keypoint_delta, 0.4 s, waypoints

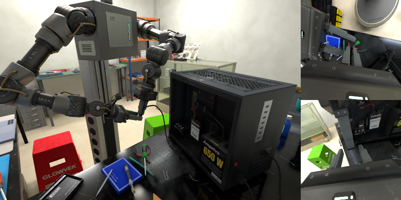R -71 352 700, 83 39 39, 43 0 -90, 48. L -54 334 707, -28 95 -13, 75 30 58, 7. Base. Camera 1321, -1 36 93, 100 2 0

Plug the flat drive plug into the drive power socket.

R505490502496508498496508498 L500500499479494504518504496
